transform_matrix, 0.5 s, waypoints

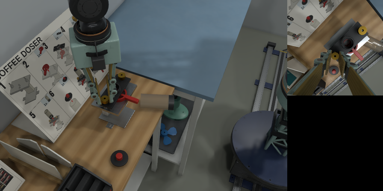R 707 574 976, 0 0 -100, -79 -61 0, 24. Camera 368 1021 1629, 27 -58 -77, -91 -41 0
matrix: 0.610 -0.793 0.000 0.707 -0.793 -0.610 -0.001 0.574 0.000 0.001 -1.000 0.976; gripper: 0.024

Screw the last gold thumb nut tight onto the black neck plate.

matrix: -0.170 -0.985 -0.001 0.708 -0.985 0.170 0.000 0.574 0.000 0.001 -1.000 0.976; gripper: 0.015
